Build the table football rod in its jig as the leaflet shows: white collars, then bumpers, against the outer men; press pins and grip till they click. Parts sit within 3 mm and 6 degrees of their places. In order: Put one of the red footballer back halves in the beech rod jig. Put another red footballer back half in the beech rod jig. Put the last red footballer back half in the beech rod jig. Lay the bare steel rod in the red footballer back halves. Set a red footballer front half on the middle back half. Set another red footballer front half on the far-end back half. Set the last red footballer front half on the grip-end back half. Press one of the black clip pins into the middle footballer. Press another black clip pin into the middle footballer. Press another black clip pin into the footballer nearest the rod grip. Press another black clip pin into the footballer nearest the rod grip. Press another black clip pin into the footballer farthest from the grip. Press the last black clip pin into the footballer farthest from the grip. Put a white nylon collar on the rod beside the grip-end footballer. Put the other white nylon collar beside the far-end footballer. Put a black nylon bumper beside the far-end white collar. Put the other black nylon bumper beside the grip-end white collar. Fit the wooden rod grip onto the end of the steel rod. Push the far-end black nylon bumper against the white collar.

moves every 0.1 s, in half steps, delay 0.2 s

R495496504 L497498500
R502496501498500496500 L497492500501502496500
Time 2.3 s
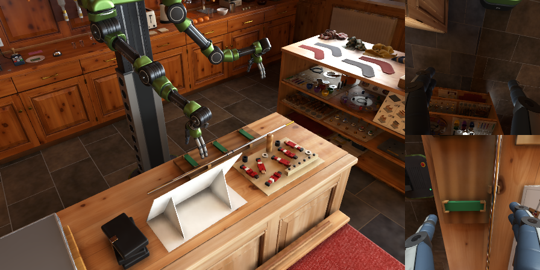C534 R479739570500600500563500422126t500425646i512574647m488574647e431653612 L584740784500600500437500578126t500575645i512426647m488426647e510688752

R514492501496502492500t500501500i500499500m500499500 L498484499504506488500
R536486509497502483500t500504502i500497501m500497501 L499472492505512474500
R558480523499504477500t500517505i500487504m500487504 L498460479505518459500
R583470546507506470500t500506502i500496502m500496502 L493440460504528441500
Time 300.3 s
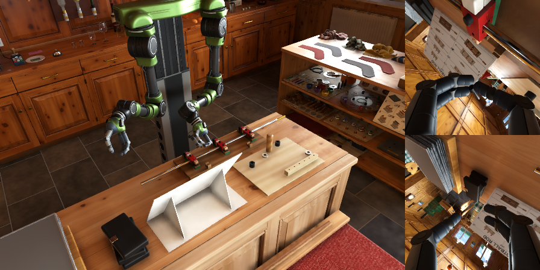C534 R399701522512559420555564554042t500470645i512529647m488529647e422722649 L490739573516527405571564530002t500510629i512494629m488489631e507722698

L494466481460482527500
L494456478447476538500
L494452478435472547500
L491452481431472553500
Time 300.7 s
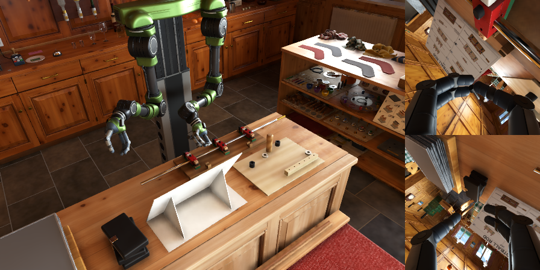C534 R399701522511559420555564554042t500470645i512529647m488529647e422722649 L490737572519518403565571526002t500510629i512494629m488489631e507722697

L491458488429474562500
L490464493430476568500
L490474497432478572500
L487484500435480574500
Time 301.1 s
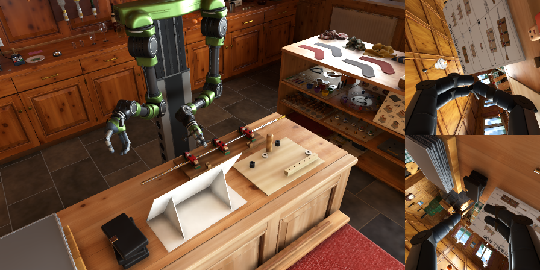C534 R399701522511559420555564554042t500470645i512529647m488529647e422722649 L489729568533490406540592504002t500510629i512494629m488489631e505722695

L485496504439484579500
L482508504442488582500
L478522503447492585500
L473534503451494586500
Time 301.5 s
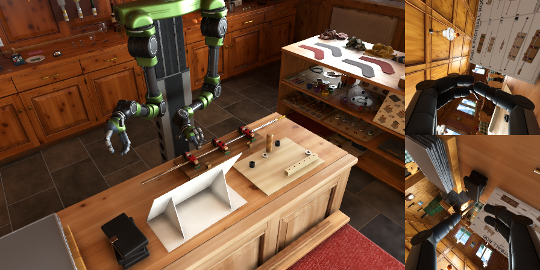C534 R399701522511559420555564554042t500470645i512529647m488529647e422722649 L488725567551474418502596471002t500510629i512494629m488489631e503721692

L469542502459496586500
L466548499464498583500
L464550498472502574500
L467548498478502563500
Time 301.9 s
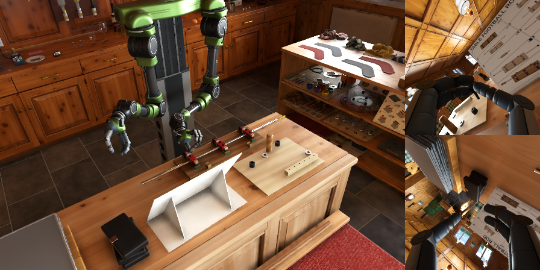C534 R399701522511559420555564554042t500470645i512529647m488529647e422722649 L484730567566480428463575445002t500510629i512494629m488489631e500721690

L476540499485502546500
L483532500492502531500
L492522501
L494514501498500509500
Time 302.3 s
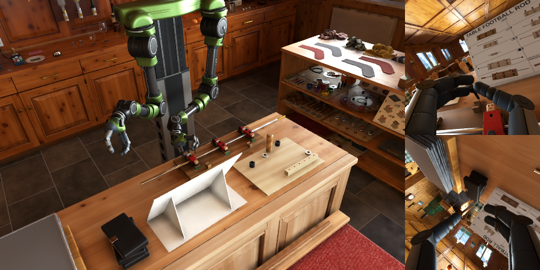C534 R399701522511559420555564554042t500470645i512529647m488529647e422722649 L479738567571496429440549437002t500510629i512494629m488489631e498720688

L498508503499500504500
hold
hold
hold
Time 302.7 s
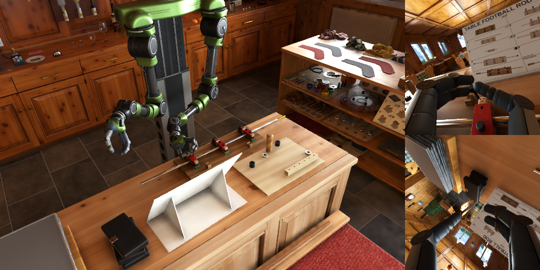C534 R399701522511559420555564554042t500470645i512529647m488529647e422722649 L477741566570500429436543436002t500510629i512494629m488489631e498720687

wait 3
R511504506505496496500
R524514508510492493500
R548528513521484488500
R570544517532478484500
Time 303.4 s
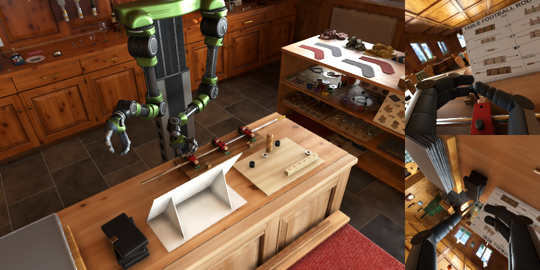C534 R399701522512559420555563555042t500470645i512529647m488529647e422722649 L477741567570500429436542436002t500510629i512494629m488489631e498720687

R597560520547466477500
R617574524559456474500
R628582525566446474500
R633584526572440476500
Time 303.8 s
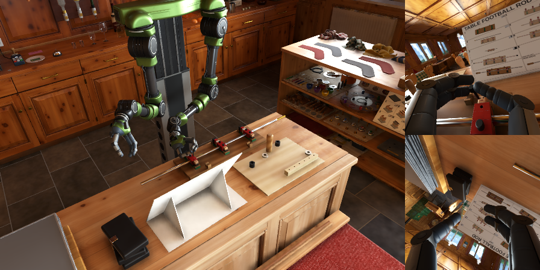C534 R409708524525569432553549569042t500470645i512529647m488529647e421723647 L477741567570500429436542436002t500510629i512494629m488489631e498720687

R628582525573438479500
R621576525576436482500
R612570523576436484500
R603564522578436486500
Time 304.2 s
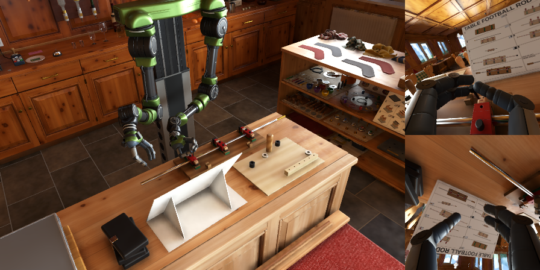C534 R431722529550582473532511594042t500470645i512529647m488529647e419722634 L477741566570500429436543436002t500510629i512494629m488489631e498720687

R593558519578440486500
R585552516580444487500
R573544516578450488500
R561536515577456490500
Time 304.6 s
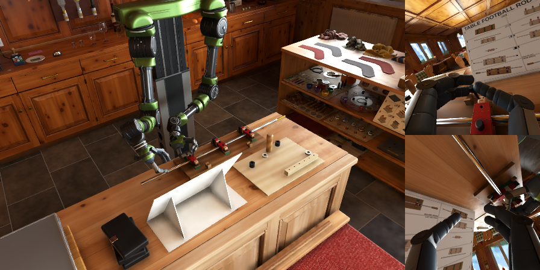C534 R448734533557577528497468595042t500470645i512529647m488529647e419718614 L477741566570500429436542436002t500510629i512494629m488489631e498720687

R547524517568466493500
R535516516558474496500 L500498503
R524508515542482497500
R515504514530488497500
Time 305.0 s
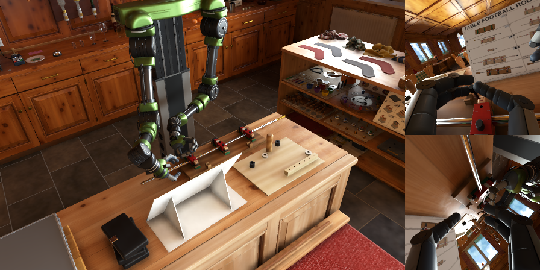C534 R459740536548552571472433569042t500470645i512529647m488529647e422710595 L477741566570500429436542436002t500510629i512494629m488489631e498720688

R508500509518494499500
R504500508
R504500505504498501500
hold
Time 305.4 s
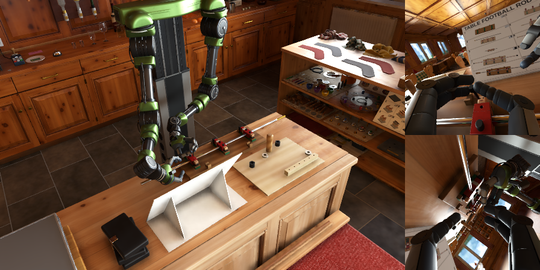C534 R462741538542535584465421551042t500470645i512529647m488529647e425704587 L477741566570500429436542436002t500510629i512494629m488489631e498720688

R500498503
hold
Lt500498499m500505497
R500498503
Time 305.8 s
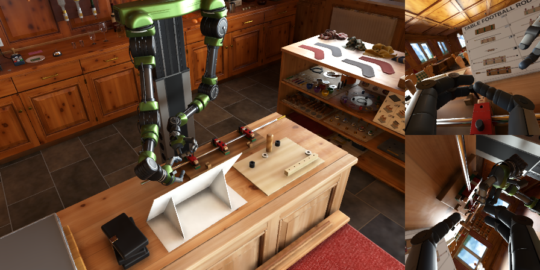C534 R462741538541533585465420549042t500470645i512529647m488529647e425704586 L477741566570500429436542436002t500510629i512494629m488489631e498720688

hold
hold
hold
hold
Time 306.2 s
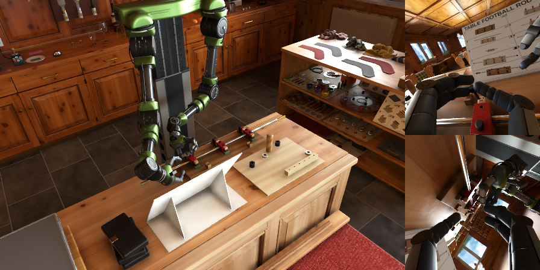C534 R462741538541533585465420549042t500470645i512529647m488529647e425704586 L477741566570500429436542436002t500510629i512494629m488490630e498720688

R502498504
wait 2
L502506501510500500500
L501512498520500500500
L502514497524500498500
L500512497523500499500
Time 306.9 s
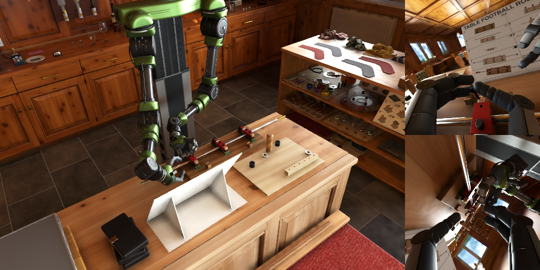C534 R462741539541533585465420549042t500470645i512529647m488529647e425704586 L477742566570502429436544437002t500510629i512494629m488490630e498720687

L498508499516500499500
L500504500511500498500
hold
L500500503504500501500
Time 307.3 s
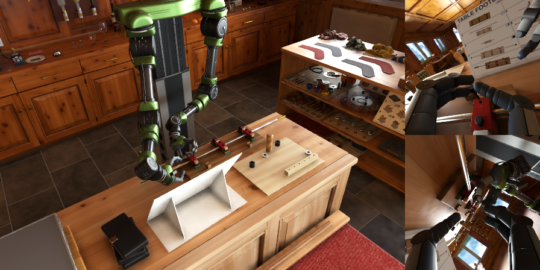C534 R462741539541533585465420549042t500470645i512529647m488529647e425704586 L477744566570510430436551443002t500510629i512494629m488490630e497720686

L500500503502500501500m500504499
hold
hold
hold
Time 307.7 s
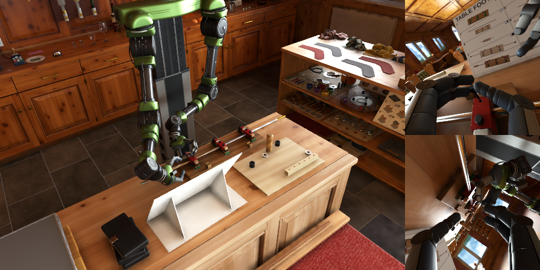C534 R462741539541533585465420549042t500470645i512529647m488529647e425704586 L477744565570511430436553444002t500510629i512494629m488490631e497720686

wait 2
L502500501
L502504501
L502506501
L500506503
hold
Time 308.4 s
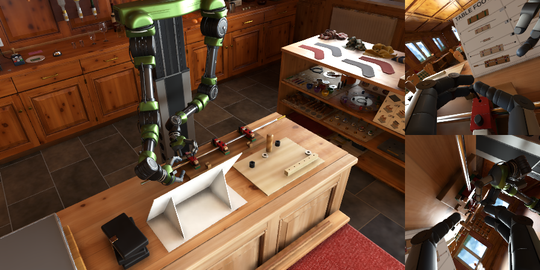C534 R462741539541533585465420549042t500470645i512529647m488529647e425704586 L477745565570511430436553444002t500510629i512494629m488490631e497720686

hold
hold
L502502504
L502506504
L502508504
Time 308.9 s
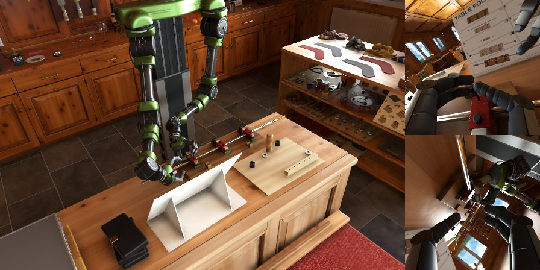C534 R462741539541533585465420549042t500470645i512529647m488529647e425704586 L477746565570511430436553444002t500510629i512494629m488490631e497720686

L500510503
hold
hold
hold
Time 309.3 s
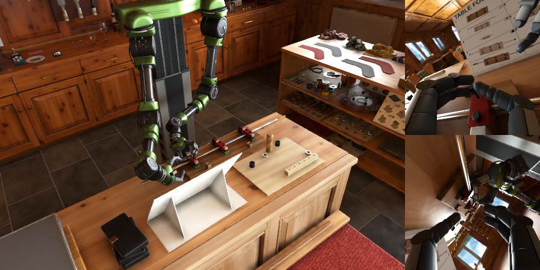C534 R462741539541533585465420549042t500470645i512529647m488529647e425704586 L477747565570511430436553444002t500510629i512494629m488490631e497720686

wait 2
Lt500494497i500502500m500506497
L500500503t500490493i500506497m500510494
L500502503t500488492i500507496m500512493
L500506503i500506497
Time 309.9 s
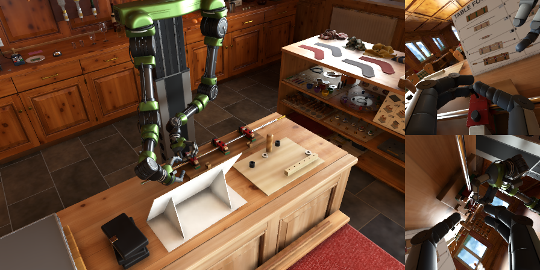C534 R462741539541533585465420549042t500470645i512529647m488529647e425704586 L477748565570511430436553444000t500510629i512495629m488490631e497720685

Lt500491495m500513493
hold
Lt500491495m500514492
hold
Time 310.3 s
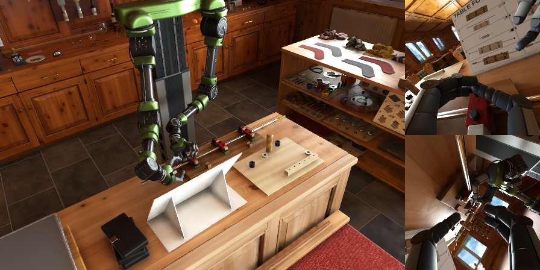C534 R462741539541533585465420549042t500470645i512529647m488529647e425704586 L477748565570511430436553444000t500507627i512499627m488489631e497719685

hold
L500502503
L500504503
hold
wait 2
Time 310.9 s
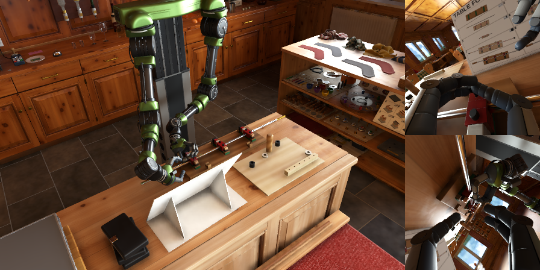C534 R462741539541533585465420549042t500470645i512529647m488529647e425704586 L477749565570511430436553444000t500507627i512499627m488489631e497719685

Lm500515491
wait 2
L500504503
L500506503
hold
Lt500492496i500503498m500516490
